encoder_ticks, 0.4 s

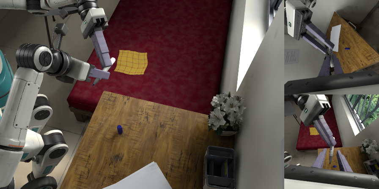R joints 74 92 -39 133 -81 79 11, 404 -314 259, 59 21 -78, 50 -85 15, 44. L joints 72 -11 -50 70 -95 68 -105, 442 -286 251, -12 -87 -48, -22 50 -84, 15. Torso joints 242. Camera 270 -845 908, 27 50 -82, 87 -49 -1
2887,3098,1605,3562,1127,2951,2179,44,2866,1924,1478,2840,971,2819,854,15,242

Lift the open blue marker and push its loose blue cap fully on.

2913,3225,1500,3605,1118,2830,2196,44,2828,1919,1474,2843,957,2779,941,0,243
